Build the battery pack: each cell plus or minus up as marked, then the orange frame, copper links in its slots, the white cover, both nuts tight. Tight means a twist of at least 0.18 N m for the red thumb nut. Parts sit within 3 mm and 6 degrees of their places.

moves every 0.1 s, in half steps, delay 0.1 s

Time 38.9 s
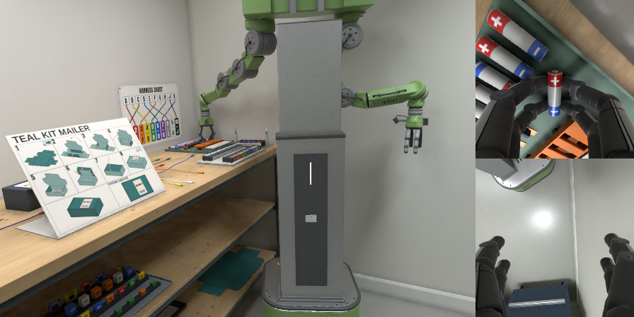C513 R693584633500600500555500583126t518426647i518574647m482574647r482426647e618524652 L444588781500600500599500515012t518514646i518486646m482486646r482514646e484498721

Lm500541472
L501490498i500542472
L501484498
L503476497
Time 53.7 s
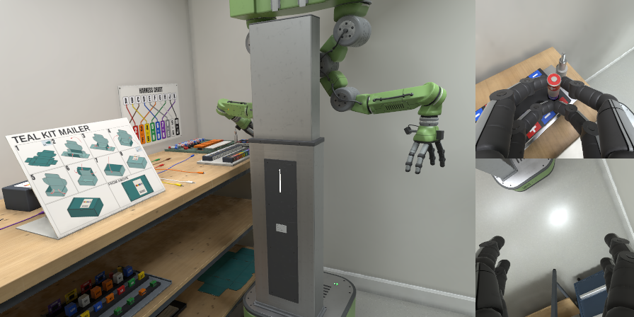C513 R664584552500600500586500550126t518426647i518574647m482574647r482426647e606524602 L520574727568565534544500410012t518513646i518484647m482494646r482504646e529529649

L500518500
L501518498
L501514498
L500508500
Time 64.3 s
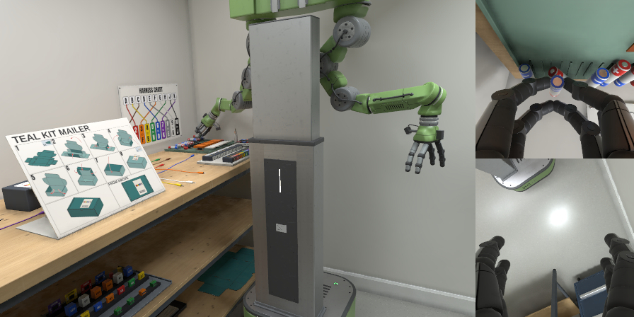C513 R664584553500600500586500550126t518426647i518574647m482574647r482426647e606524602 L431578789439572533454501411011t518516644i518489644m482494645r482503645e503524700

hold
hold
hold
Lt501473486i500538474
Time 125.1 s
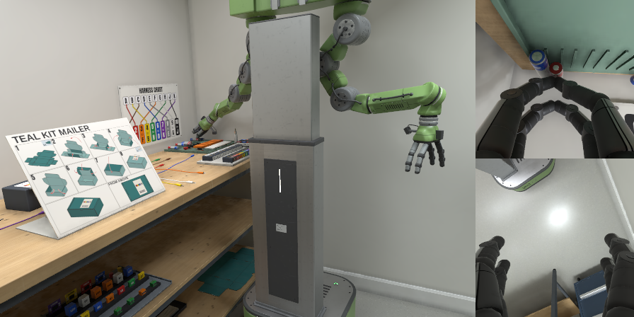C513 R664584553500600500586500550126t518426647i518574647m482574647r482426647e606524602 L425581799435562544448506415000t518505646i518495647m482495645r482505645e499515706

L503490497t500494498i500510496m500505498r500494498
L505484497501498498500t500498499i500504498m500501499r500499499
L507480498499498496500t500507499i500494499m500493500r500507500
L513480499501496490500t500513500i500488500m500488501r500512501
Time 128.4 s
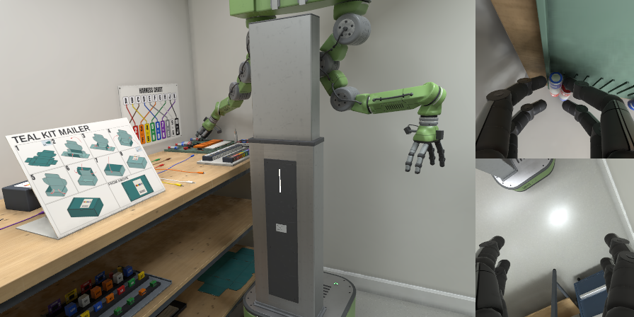C513 R664584553500600500586500550126t518426647i518574647m482574647r482426647e606524602 L432585799442571540456514411021t518518646i518481647m482481646r482519647e499512709

Li500505500m500504500r500495500
Lt501495500i500505500m500504500r500495500
Lt500499500i500500499m500505500r500495500
Li500500499r500495500
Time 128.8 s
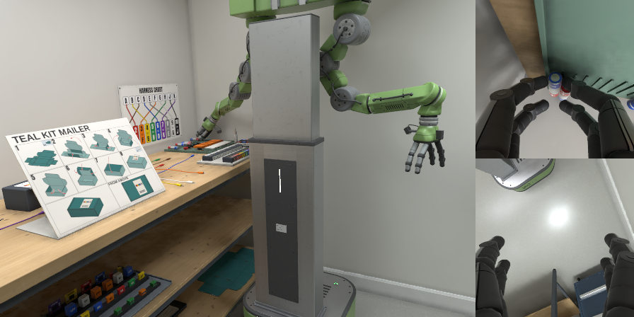C513 R664584553500600500586500550126t518426647i518574647m482574647r482426647e606524602 L432584799442571540456514411015t518516647i518484647m482485646r482514647e499513709

Lt500500499m500505500r500495500
Lm500505500r500495500
Lm500505500r500495500
Lm500505500r500496500
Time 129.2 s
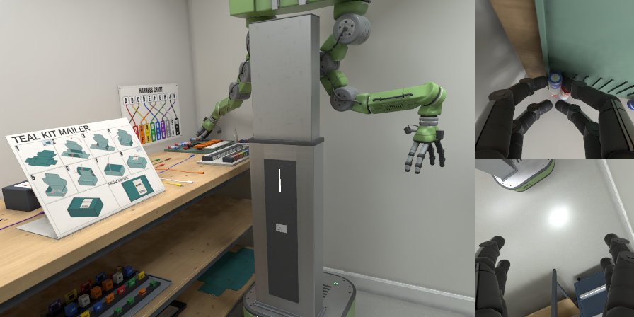C513 R664584553500600500586500550126t518426647i518574647m482574647r482426647e606524602 L432585799442571540456514411016t518516647i518484647m482490647r482508647e499512709

Lt500494498i500508497m500507497r500492496
Lt500482492i500525488m500523486r500476485
Lt500472485i500538477m500536473r500463472
Lt501476488i500533481m500531479r500468478
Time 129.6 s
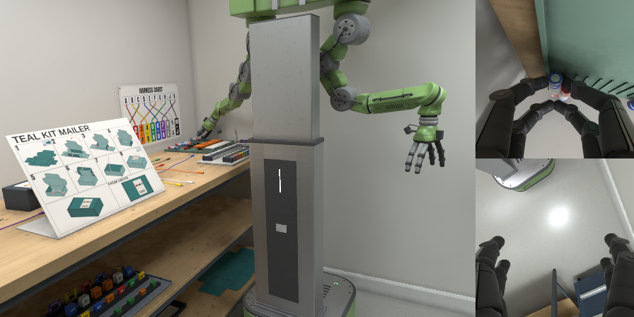C513 R664584553500600500586500550126t518426647i518574647m482574647r482426647e606524602 L432585799443571540456514411012t518514646i518486646m482494646r482504646e499513709

Lt501482492i500526487m500524486r500475485
L501494498t501480490i500531483m500528482r500472481
L501488498t500477488i500535480m500532479r500468478
L501478498t500474486i500538476m500535475r500464474
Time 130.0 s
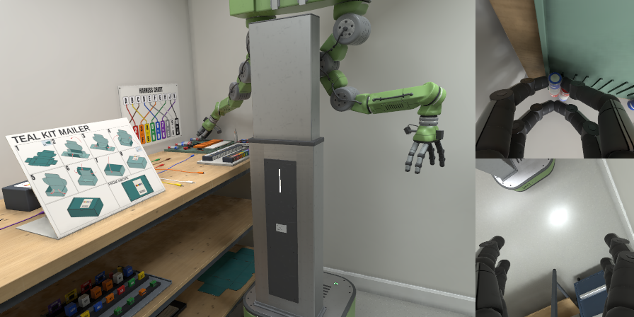C513 R664584553500600500586500550126t518426647i518574647m482574647r482426647e606524602 L432585799443571540456514412011t518513646i518486646m482495645r482504645e499513709

L501472496t500479490i500531483m500528482r500471481
L501474498t500486494i500522490m500520489r500479488
L501482498t500488495i500519492m500518491r500482490
Li500519491m500518490
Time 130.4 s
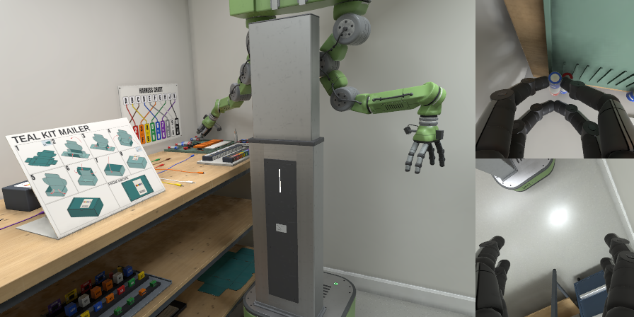C513 R664584553500600500586500550126t518426647i518574647m482574647r482426647e606524602 L432580799443571540456514411011t518514646i518486646m482494645r482504645e500514707

Lt500487494
hold
L501496496
L501496496
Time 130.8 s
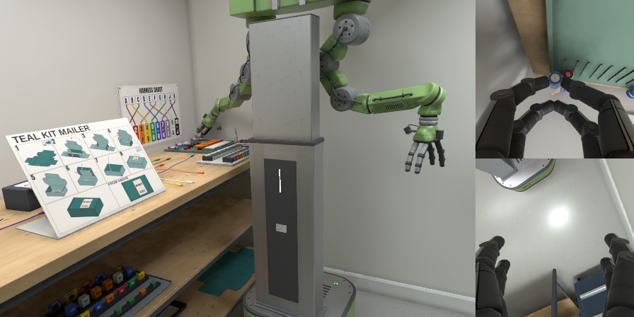C513 R664584553500600500586500550126t518426647i518574647m482574647r482426647e606524602 L432579800443571540456514411012t518514646i518486646m482494645r482504645e500514707

L503494497
L508486492497500495500
L519474484494500490500
L533454472493498481500t500485493i500522489m500521488r500479488
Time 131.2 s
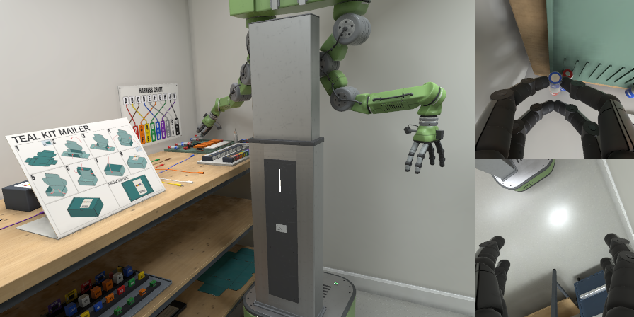C513 R664584553500600500586500550126t518426647i518574647m482574647r482426647e606524602 L434578799444573539456514411012t518514646i518486646m482494645r482504645e501515705

L548440461488498474500t500482491i500526486m500525485r500475484
L556438455487498470500t500479489i500530483m500528482r500471481
L560446454486498467500t500476487i500534480m500532478r500468477
L560458454484498467500t500474485i500537476m500535474r500465473
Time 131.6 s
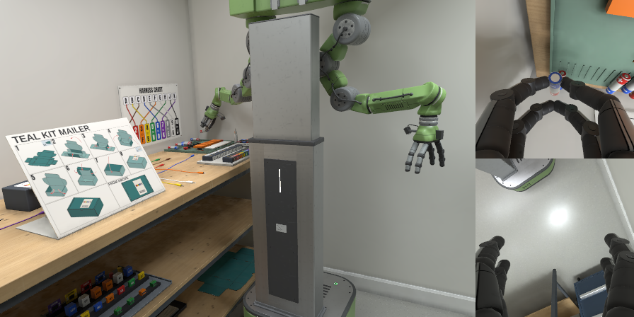C513 R664584553500600500586500550126t518426647i518574647m482574647r482426647e606524602 L443568792457584533460515410011t518513646i518486646m482494645r482504645e503515701

L560468454483498464500t500471483i500540473m500538471r500462470
L561476452483498464500
L561480452485498465500e497486495
L563484453485498465500e495488497
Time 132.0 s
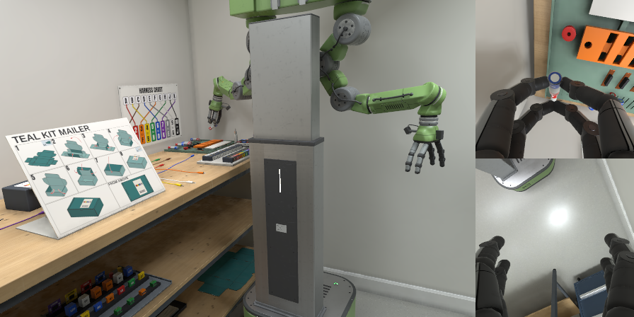C513 R664584553500600500586500550126t518426647i518574647m482574647r482426647e606524602 L457561782479595523464514408010t518513645i518486646m482495645r482504645e503512698

L561486452483498464500
L561488452483498464500
L561490452483498464500
L561490452483498464500
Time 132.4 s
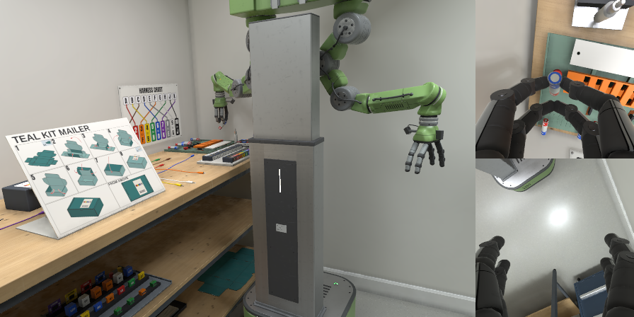C513 R664584553500600500586500550126t518426647i518574647m482574647r482426647e606523602 L471558772503599512469513406010t518513645i518486646m482495645r482504645e503509696

L561492452485498465500
L561496452485498465500
L561500450483498464500
L561506450483498464500
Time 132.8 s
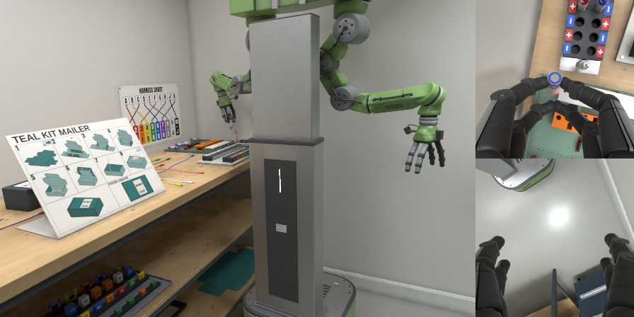C513 R664584553500600500586500550126t518426647i518574647m482574647r482426647e606523602 L484557762528596502473510404010t518513645i518486646m482495645r482504645e504504693

L563514453483496464500
L563526453483496464500
L561538452485498465500
L553546458487498470500
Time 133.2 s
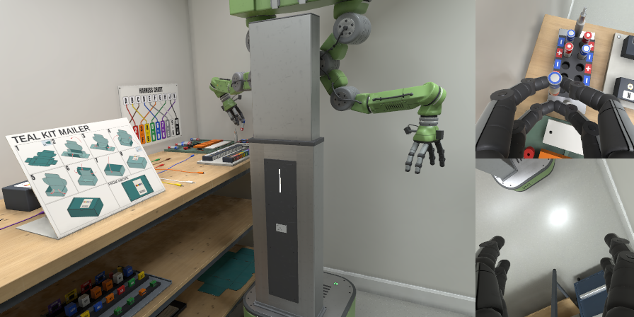C513 R664584553500600500586500550126t518426647i518574647m482574647r482426647e606523602 L499560751551585492477504403010t518513645i518486646m482495645r482504645e504501690

L542550466488498474500t501474486i500538476m500535475r500465474
L527538478492500483500t501480490i500530483m500528482r500472482
L513522491t500487494i500522490m500520489r500480489
L505510497t500488495i500520491m500518491r500482490
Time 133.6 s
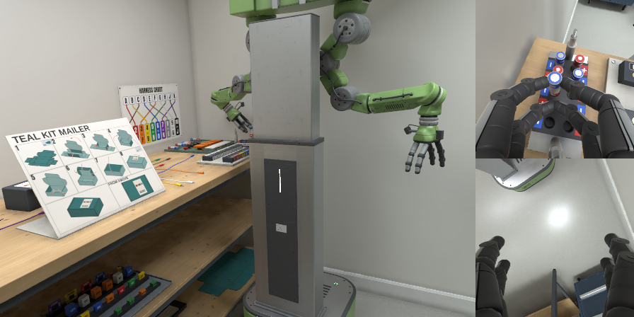C513 R664584553500600500586500550126t518426647i518574647m482574647r482426647e606523602 L508570744567573485478500402011t519513645i518486646m482494645r482504645e504505689

L501502496
Lm500518490
hold
hold
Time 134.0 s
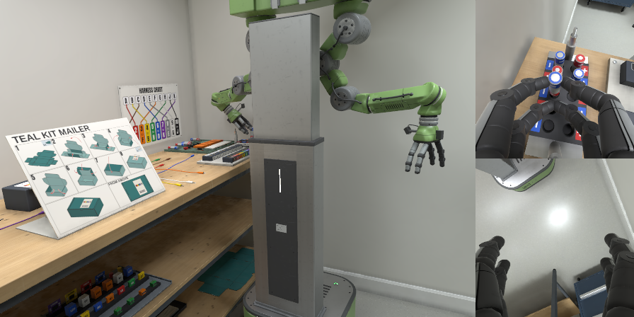C513 R664584553500600500586500550126t518426647i518574647m482574647r482426647e606523602 L509571744567573485478500402011t518514646i518486646m482494645r482504645e504505689

L498500499501498498500
L498504499499496496500
L499508498499494496500
L499512496499492498500
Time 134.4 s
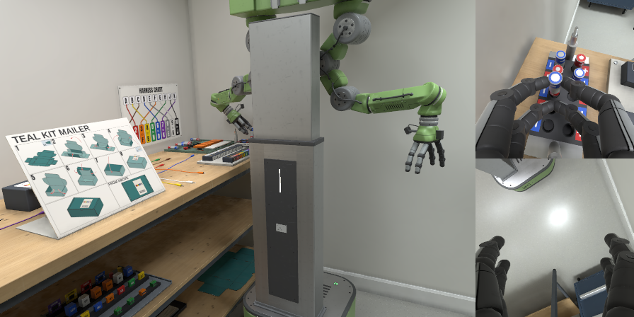C513 R664584553500600500586500550126t518426647i518574647m482574647r482426647e606523602 L508571744568572486480500402011t518514646i518486646m482494645r482504645e504506689

L499514496501494498500
L501516496
L501518498
L500518500e500516500
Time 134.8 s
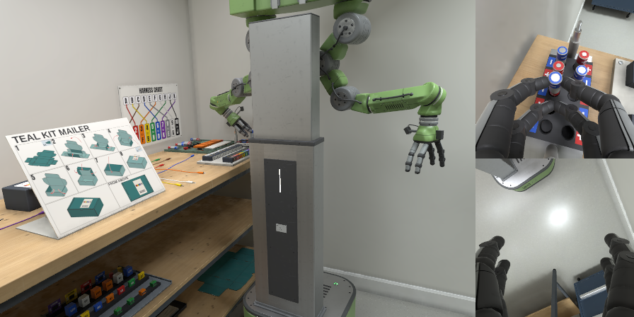C513 R664584553500600500586500550126t518426647i518574647m482574647r482426647e606523602 L508575744570571489483501401011t518514646i518486646m482494645r482504645e503508688

L501516498e500514500
L501510498e500508500
Le500502500
hold
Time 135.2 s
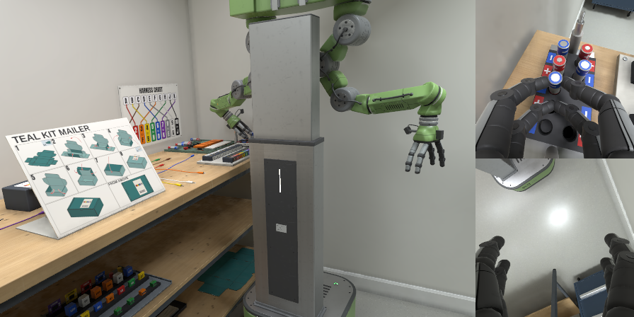C513 R664584553500600500586500550126t518426647i518574647m482574647r482426647e606524602 L508578744570571489483501401011t518514646i518486646m482494645r482504645e503510688

L501498498
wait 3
Li501519491
L500500500
hold
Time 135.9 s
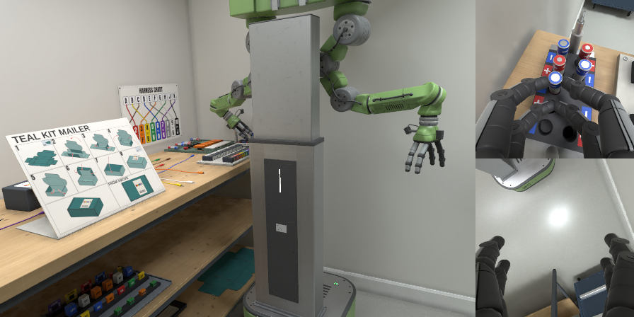C513 R664584553500600500586500550126t518426647i518574647m482574647r482426647e606524602 L508578744569571489483501401012t518514646i518486646m482494645r482504645e503510688

Li501519491
Li501519491
Li501519491
Lt500493497i501510496m500510495r500490495
Lt499500500i500501500m500501500r500499500
Lt500501500i500499500m500499500r500501500
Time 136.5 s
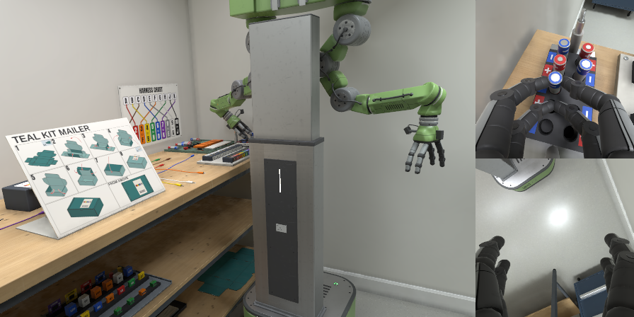C513 R664584553500600500586500550126t518426647i518574647m482574647r482426647e606524602 L508578744569571489483501401012t518514646i518486646m482494646r482505646e503510689

Lt500502500i500499500m500499500r500501500
Lt501502500i500498500m500498500r500502500
Lt500502500i500498500m500498500r500502500
Lt500504500i500495500m500491500r500509500
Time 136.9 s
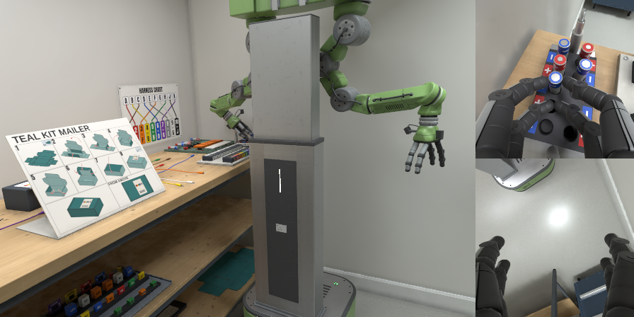C513 R664584553500600500586500550126t518426647i518574647m482574647r482426647e606524602 L508578744569571489483501401017t519517646i518484646m482491646r482507646e503510689

Lt500502500i500497500m500491500r500511500
Li500499500m500492500
hold
L501492498
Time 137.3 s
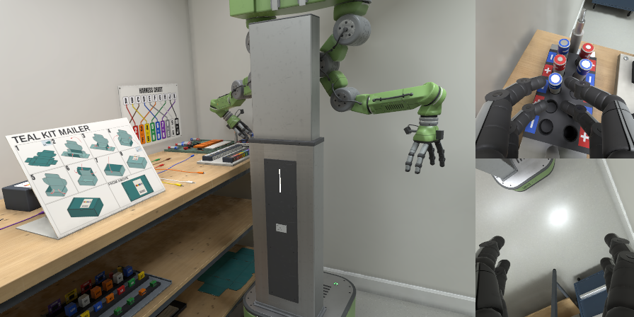C513 R664584553500600500586500550126t518426647i518574647m482574647r482426647e606524602 L508578744569571489483501401023t519519646i518481646m482483646r482517646e503510689

L501484498
L501468498
L501450498
L493440502501500504500
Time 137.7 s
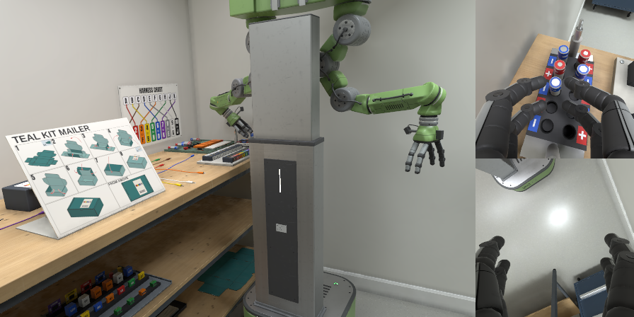C513 R664584553500600500586500550126t518426647i518574647m482574647r482426647e606524602 L508572744569571489483501401022t519519646i518481646m482482646r482518646e504507688

L483436510504502509500e500468500
L468438520506504516500e498474506
L452442531510506523500e494476513
L442452538513508530500
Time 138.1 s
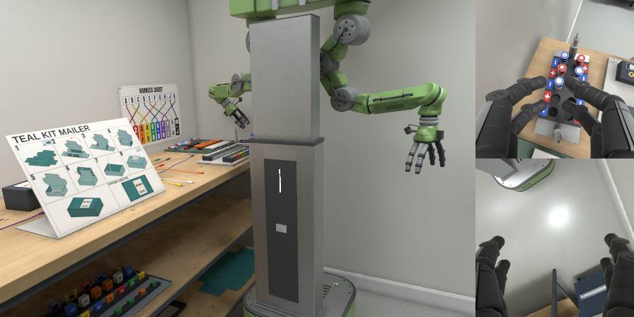C513 R664584553500600500586500550126t518426647i518574647m482574647r482426647e606524602 L502560748562578491482503402022t519519646i518481646m482482646r482518646e504502688

L439462542514506533500
L439474542514506533500
L441484540514506533500
L440492540513508535500
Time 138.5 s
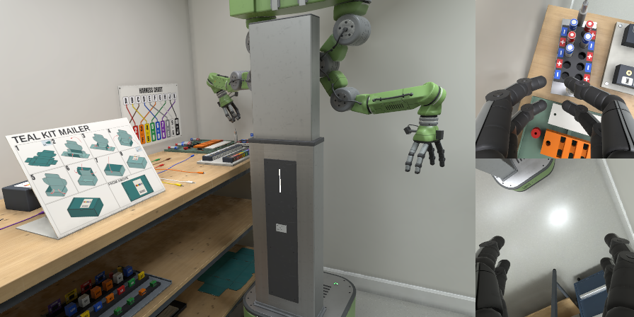C513 R664584553500600500586500550126t518426647i518574647m482574647r482426647e606524602 L488554757541591497475508403022t519519646i518481646m482482646r482518646e502499692

L440498540515508535500
L440502540515506535500
L440504538515506535500
L440504540515506535500
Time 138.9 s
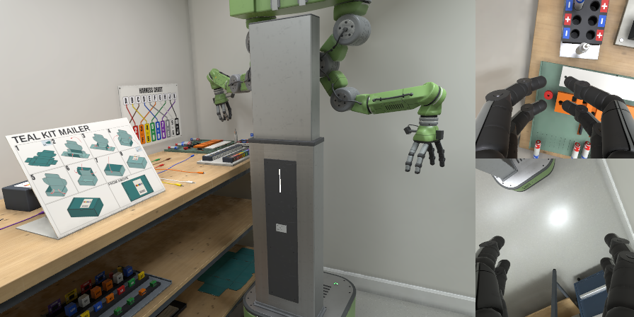C513 R664584553500600500586500550126t518426647i518574647m482574647r482426647e606524602 L474554766517598505468510406022t519519646i518481646m482482646r482518646e501503697

L440506540515508535500
L440508540515508535500
L440510538515506535500
L438512539515506535500
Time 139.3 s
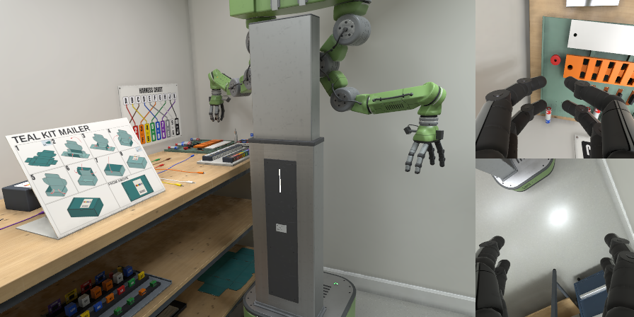C513 R664584553500600500586500550126t518426647i518574647m482574647r482426647e606524602 L460555776493599515460511409022t519519646i518481646m482482646r482518646e500508700

L440512540515508535500
L440516538517508536500
L440522538517506536500
L440530540515506535500
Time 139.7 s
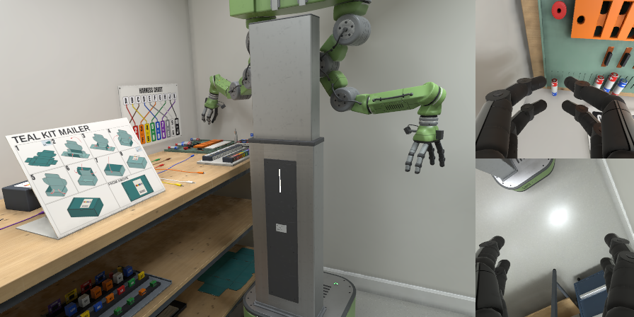C513 R664584553500600500586500550126t518426647i518574647m482574647r482426647e606524602 L446558785470592526453509412022t519519646i518481646m482482646r482518646e500512701

L440540540515508535500
L440550538516508533500
L443558534516506533500
L453554529513506528500
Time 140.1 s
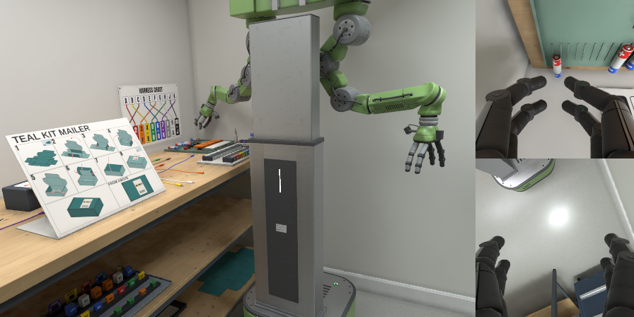C513 R664584553500600500586500550126t518426647i518574647m482574647r482426647e606524602 L432567795450579537447506415022t519519646i518481646m482482646r482518646e499515703

L468540518509506521500
L483522510507504512500
L496510501
L501502496
